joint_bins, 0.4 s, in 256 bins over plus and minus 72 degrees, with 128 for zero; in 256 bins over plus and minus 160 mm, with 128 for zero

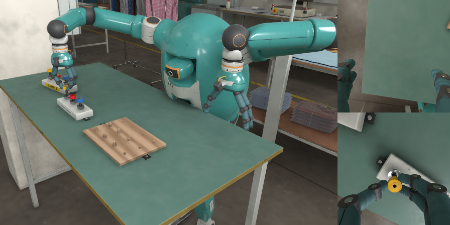R joints 97 86 -73 103 100 -86 -80, 488 -340 88, 0 0 -100, -48 88 0, 16, tips 0 -17 144, 12 16 146, -12 16 146. L joints 86 111 -56 128 -70 87 -48, 352 361 139, 0 0 -100, 0 -100 0, 126, tips 0 75 145, 12 -74 147, -12 -74 147. Torso joints 427. Camera 1069 763 531, -67 -60 -43, -67 74 2

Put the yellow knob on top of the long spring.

130 128 124 129 128 130 212 1 128 128 128 128 128 128 128 128 128 127 128 127 128 127 127 128 255 128 128 128 128 128 128 128 128 128 130
